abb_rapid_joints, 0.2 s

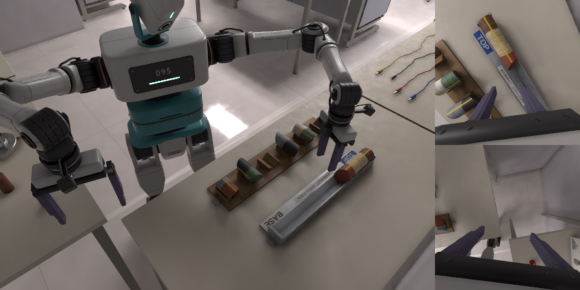R joints 119 41 -103 79 -70 101 -143, 513 -270 259, 0 0 -100, 0 -100 0, 128. L joints 111 67 -112 88 -82 84 104, 485 436 109, 5 -1 -100, 99 -9 5, 62. Torso joints 363. Base. Camera 985 -110 874, -66 22 -72, 34 94 -3
T_ROB_R: MoveAbsJ [119.3,41.2,-102.8,78.5,-69.9,101.1,-143.2], vmax, fine, tool0;
T_ROB_R: g_MoveTo 128.0;
T_ROB_L: MoveAbsJ [110.9,66.9,-112.5,87.9,-82.1,84.1,103.9], vmax, fine, tool0;
T_ROB_L: g_MoveTo 61.9;
Set_torso [362.7];
Set_base [0.0,0.0,0.0];

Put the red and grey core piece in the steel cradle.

T_ROB_L: MoveAbsJ [110.2,65.0,-110.6,95.8,-81.7,84.1,102.7], vmax, fine, tool0;
